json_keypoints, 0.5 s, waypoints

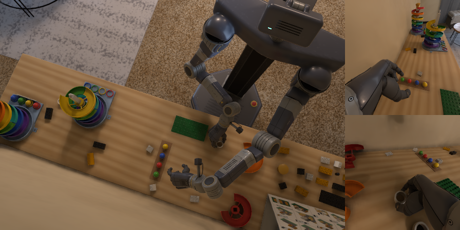R 408 50 753, 21 42 -88, 87 -50 -3, 19, tips 15 22 124, 16 69 125, 6 43 70, -10 40 62, -21 40 56. L 638 -87 977, -35 -30 -89, -70 72 3, 27, tips 15 -17 125, 15 -76 126, 6 -43 74, -10 -40 66, -22 -39 60. Base. Camera 677 -87 2250, -19 -11 -98, -49 87 0
{"right": {"points": [382.5, -0.7, 859.2, 391.2, 59.2, 753.8, 425.0, 39.8, 752.8], "thumb": [15.2, 22.4, 124.3], "index": [15.9, 69.3, 125.2], "middle": [6.5, 43.5, 70.4], "ring": [-9.8, 40.1, 62.2], "little": [-20.8, 39.8, 56.0]}, "left": {"points": [680.2, -50.4, 1083.6, 622.1, -69.6, 977.8, 654.9, -103.5, 976.4], "thumb": [15.2, -17.4, 124.6], "index": [15.3, -75.9, 125.7], "middle": [6.1, -43.4, 74.0], "ring": [-10.0, -39.9, 66.0], "little": [-21.6, -39.5, 59.7]}, "base": [0.0, 0.0, 0.000]}

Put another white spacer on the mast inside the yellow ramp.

{"right": {"points": [409.7, -63.8, 925.1, 430.7, -8.8, 819.8, 450.7, -23.0, 819.2], "thumb": [15.3, 34.2, 122.2], "index": [16.4, 58.4, 123.1], "middle": [6.5, 43.5, 65.5], "ring": [-9.7, 41.0, 57.5], "little": [-20.7, 39.8, 52.6]}, "left": {"points": [680.7, -49.5, 1083.0, 622.1, -69.5, 977.6, 655.2, -103.8, 976.4], "thumb": [15.2, -17.2, 124.7], "index": [15.2, -74.9, 125.7], "middle": [6.1, -43.4, 74.2], "ring": [-10.0, -39.8, 66.0], "little": [-21.4, -39.5, 59.7]}, "base": [0.1, 0.3, 0.000]}
